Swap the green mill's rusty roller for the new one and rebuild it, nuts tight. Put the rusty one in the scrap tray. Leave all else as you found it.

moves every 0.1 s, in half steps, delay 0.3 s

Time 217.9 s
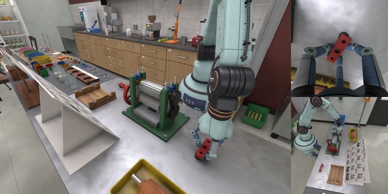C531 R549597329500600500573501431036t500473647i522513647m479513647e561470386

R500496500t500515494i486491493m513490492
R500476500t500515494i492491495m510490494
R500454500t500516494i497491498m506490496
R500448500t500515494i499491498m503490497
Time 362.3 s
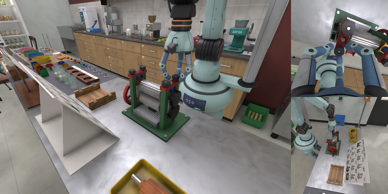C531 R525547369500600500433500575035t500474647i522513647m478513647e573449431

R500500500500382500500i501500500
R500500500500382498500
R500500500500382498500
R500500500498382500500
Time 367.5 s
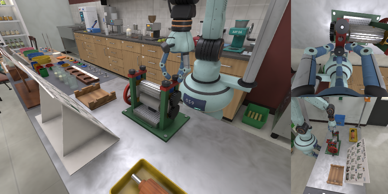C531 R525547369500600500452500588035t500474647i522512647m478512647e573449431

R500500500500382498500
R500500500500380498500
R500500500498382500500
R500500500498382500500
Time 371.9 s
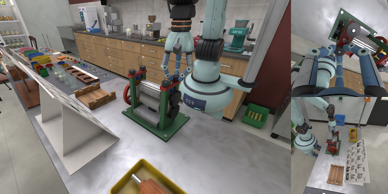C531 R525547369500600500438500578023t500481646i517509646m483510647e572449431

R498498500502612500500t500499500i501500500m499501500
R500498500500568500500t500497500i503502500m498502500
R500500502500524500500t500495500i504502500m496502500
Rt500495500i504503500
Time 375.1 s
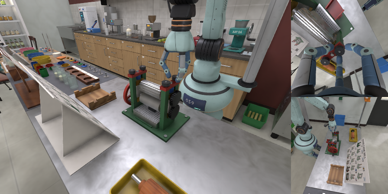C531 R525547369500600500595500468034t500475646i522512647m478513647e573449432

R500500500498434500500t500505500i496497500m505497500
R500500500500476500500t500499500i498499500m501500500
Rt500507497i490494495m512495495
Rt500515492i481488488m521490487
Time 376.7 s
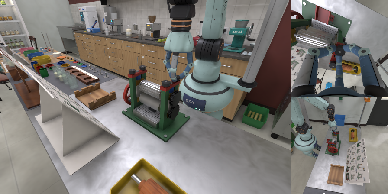C531 R525547369500600500551500414021t500482646i517509646m484508646e572449431

R500498500500614500500
R500498498502616500500
R500498498502616500500
R500498498500614500500
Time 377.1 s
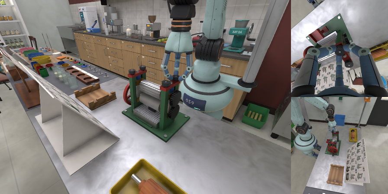C531 R525547369500600500468500405021t500482646i517509646m484508646e573449432

R500498498500614502500
R500498498500614502500
R498498498500616502500
R498498498500614500500
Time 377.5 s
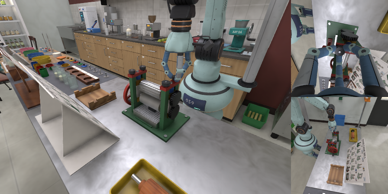C531 R525547369500600500407500464021t500482646i517509646m484508646e572449431

R498498498500614500500
R498498500502614500500
R498498500502614502500
R498498500502614502500
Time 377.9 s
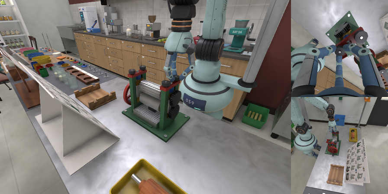C531 R526547369500600500412500548021t500482646i517509646m484508646e573449431

R498496500500614502500i473487483m525487484
R496498500500614502500
R496498502500608500500i471490483m522484485
R496498502500568500500
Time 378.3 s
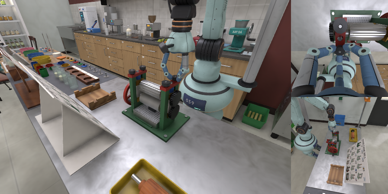C531 R526547369500600500480500598021t500482646i518508646m485510646e572449431

Ri470495483m519479484
Rt501517491i473499486m517477485
Rt501519490i470499484m518475483
R500496502t500514493i477496488m517483488
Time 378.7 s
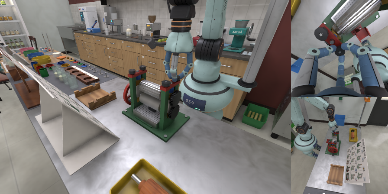C531 R525547368500600500540500591021t500483645i518503645m488514646e573449431

Rt500505498i492499497m505493497
Rt500499500i501500500m499501500
R500496502t500497500i503502500m497501500
Rt500496500i504503500m496502500
R500498500t500494500i504507500m493500500
Ri502508501m494499500
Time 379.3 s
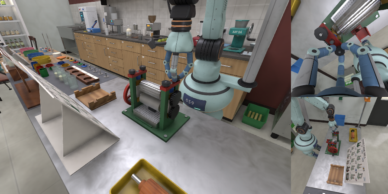C531 R525547368500600500540500592023t500481646i519502646m487515646e573449432

R500496500t500494500i503508501m492499500
R500476500t500495500i504506501m494500500
R502454500m495501500
R507440507
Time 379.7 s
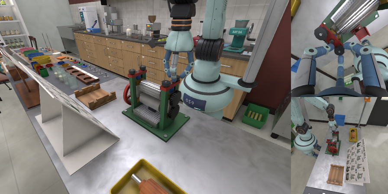C531 R525547369500600500541500591034t500475646i523509646m480515646e573449432

R512432514t500494500i505504500m494503500
R521428525t500482500i515510500m485508500
R528430532t500473500i523514500m477513500
R528444532t500479500
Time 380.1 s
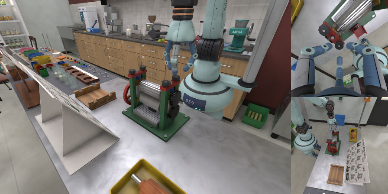C531 R526538369500600500541500591044t500470646i526514647m474515646e575448435

R521460523
R511478511
R504492502
hold
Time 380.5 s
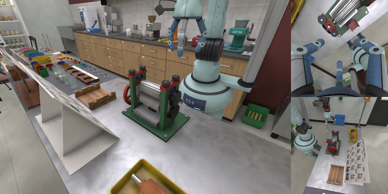C531 R531523375500600499541501591091t500445646i546526647m454526647e582447444

hold
hold
hold
hold
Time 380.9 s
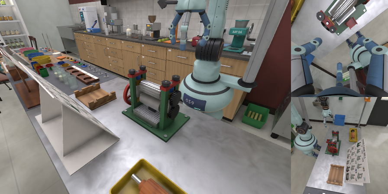C531 R533520377500600500541500591099t500442646i550529647m450529646e583447446

hold
hold
hold
hold
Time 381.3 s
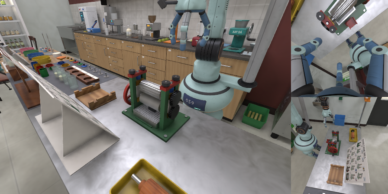C531 R533520377500600500541500591099t500442646i550529647m450529646e583447446

hold
hold
hold
hold
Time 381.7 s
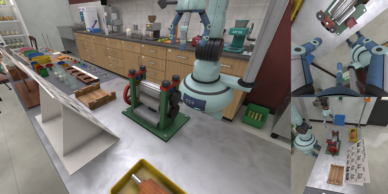C531 R533520377500600500541500591099t500442646i550529647m450529646e583447446

done
